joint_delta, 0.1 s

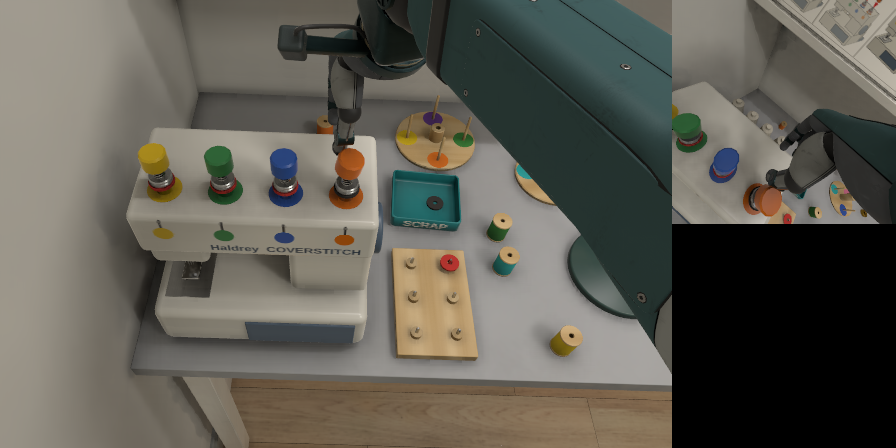R joints 25 15 83 52 18, 589 -223 292, -1 21 -98, 76 -63 -15, 20, tips 14 23 124, 15 74 126, 6 44 74. Torso joints 470. Base. Camera 317 71 687, 38 -43 -82, -71 -71 4

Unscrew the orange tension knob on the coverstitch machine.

R487472539485501501t502498501i500500500m500500500 B500500500
